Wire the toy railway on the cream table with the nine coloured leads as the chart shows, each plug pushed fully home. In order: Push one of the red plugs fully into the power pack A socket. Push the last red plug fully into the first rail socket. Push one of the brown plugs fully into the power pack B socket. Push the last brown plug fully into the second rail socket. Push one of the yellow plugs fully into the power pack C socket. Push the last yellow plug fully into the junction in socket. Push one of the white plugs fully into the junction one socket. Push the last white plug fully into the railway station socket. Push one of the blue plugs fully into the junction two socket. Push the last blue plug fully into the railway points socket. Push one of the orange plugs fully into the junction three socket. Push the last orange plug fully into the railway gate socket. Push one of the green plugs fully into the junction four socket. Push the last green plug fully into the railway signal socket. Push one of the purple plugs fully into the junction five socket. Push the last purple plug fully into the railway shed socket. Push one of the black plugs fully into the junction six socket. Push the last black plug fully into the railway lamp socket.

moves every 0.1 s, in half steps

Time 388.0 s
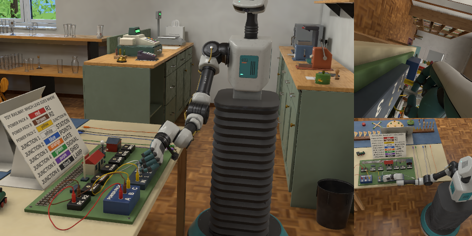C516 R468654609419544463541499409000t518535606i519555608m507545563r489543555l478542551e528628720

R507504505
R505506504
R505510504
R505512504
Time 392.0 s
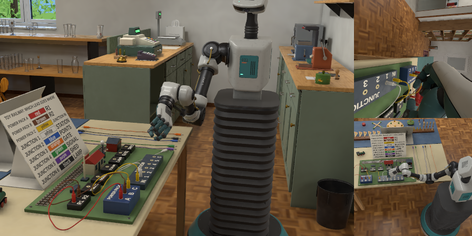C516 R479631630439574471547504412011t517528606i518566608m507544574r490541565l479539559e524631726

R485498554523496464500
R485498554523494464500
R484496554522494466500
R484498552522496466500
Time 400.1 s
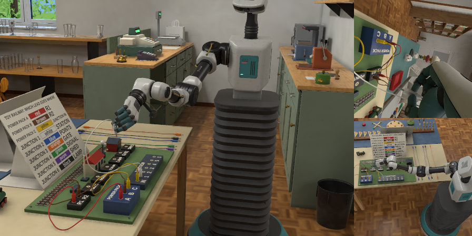C516 R446617601421551465542502409000t518536606i519556608m507545562r490543556l478542551e513603705

R462586558491504513500
R465574581t502514492i503486491
R469566587t502510495i502490494m500501500l500500499
R471562587t501507497i501493496
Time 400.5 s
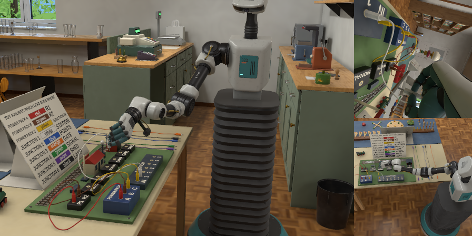C516 R438632614418544464541501409000t518536606i519556608m507545562r490543556l478542551e509618720

R472566584
R474566573t501507496
R479566560
R487558538
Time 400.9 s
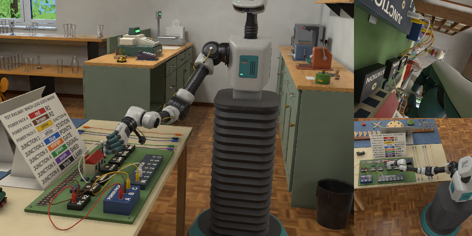C516 R433647629418545464541501409001t518535606i519556608m507546562r490543556l478542550e504626735

R497544518
R502522505
R503506503
hold
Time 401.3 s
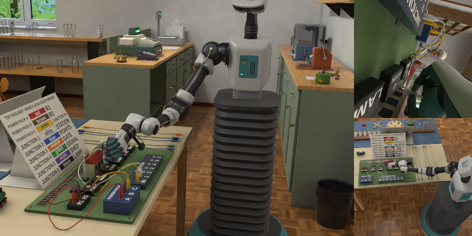C516 R432653631418544464541501409001t518535606i519556608m507546562r490543556l478542550e505628736

hold
R507498505
R510498506
R510500506
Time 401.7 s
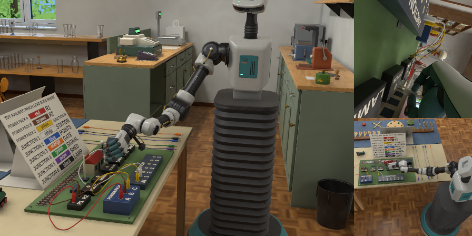C516 R433654632418545464541501409001t518535606i519556608m507546562r490543556l478542550e505628737

R505496504
R503498503
R502500501
R502502501
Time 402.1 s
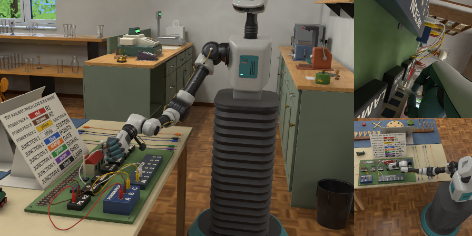C516 R433654632418545464540501409001t518535606i519556608m507546562r490543556l478542550e505629738

R502502501
hold
hold
hold
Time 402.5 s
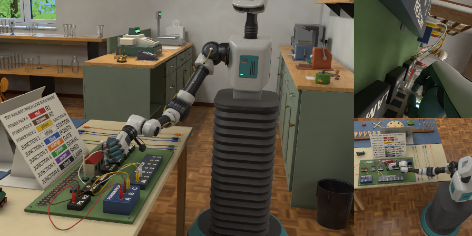C516 R433655632418545464541501409001t518535606i519556608m507546562r490543556l478542550e505629737

R505500504
R506504507
R506506507
R505506504t501509496i502491495l500500501
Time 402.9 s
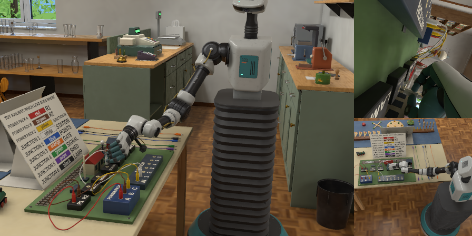C516 R433656633418544464541500409001t518535606i519556608m507546562r490543556l478542550e506629738

R503508503t501511495i502489494
R501510503t502512494i503488492
R501510503t502514493i503486491l501500500
Rt502515492i503485490
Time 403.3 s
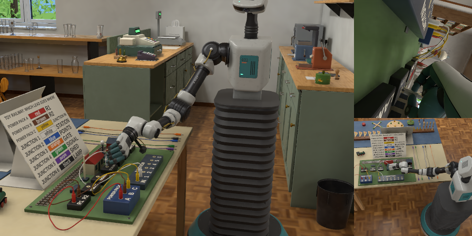C516 R433657633418544464541500409000t518535606i519556608m507546562r490543556l478542551e506629738

Rt503516491i504484489
hold
hold
R505508504
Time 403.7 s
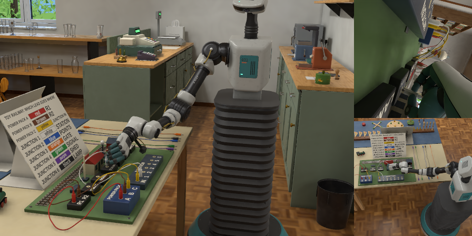C516 R433657633418544464541500409000t518536606i519556608m507546562r490543556l478542551e506629738

R504510506
R504514506
R504518506
R504520506
